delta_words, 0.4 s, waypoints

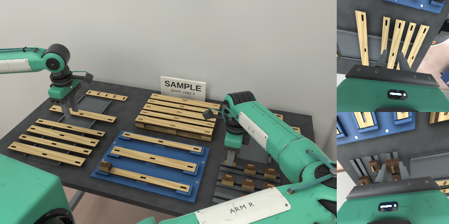R 192 676 651, 0 100 0, 30 0 95, 35. L -349 603 806, 0 100 0, -30 0 -95, 34. Base. Camera 731, -1 60 80, 100 1 0

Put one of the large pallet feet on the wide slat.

R left 79 up 27 away 15 tipaway 0 close 33 L left 1 tipaway 0 B500501500
